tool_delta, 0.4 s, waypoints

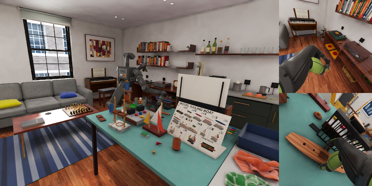R 260 605 1561, -2 100 -1, -63 -2 -78, 52, tips 15 10 124, 23 77 125, 6 77 125, -10 41 59, -21 40 53. L 148 237 2804, 56 71 43, 59 2 -81, 3, tips 15 -33 124, 16 -58 125, 6 -45 63, -10 -43 56, -22 -42 51. Base. Camera 1404, 1 24 97, 100 -3 0

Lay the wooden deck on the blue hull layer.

R500484467500500499486t501523497i499489498m500489497r500500499l500502497 L500500499499500499497t500487496i502513495m500500501r500500500l500500500 B500500500
